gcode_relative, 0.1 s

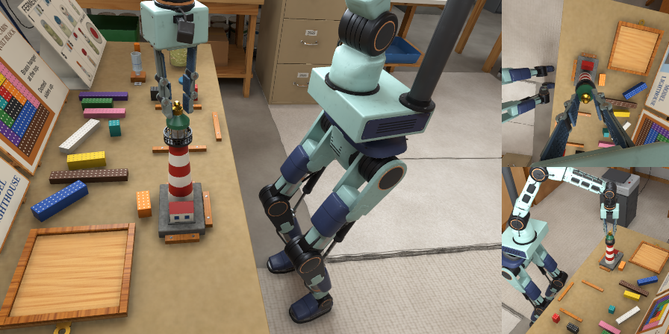R 531 136 277, 1 0 -100, 97 26 1, 31. Camera 643 755 644, -32 -70 -64, -94 34 9

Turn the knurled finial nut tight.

G91 G1 X0.1 Y-0.5 Z0.1 A0.2 B0.1 C12.0 S30.8
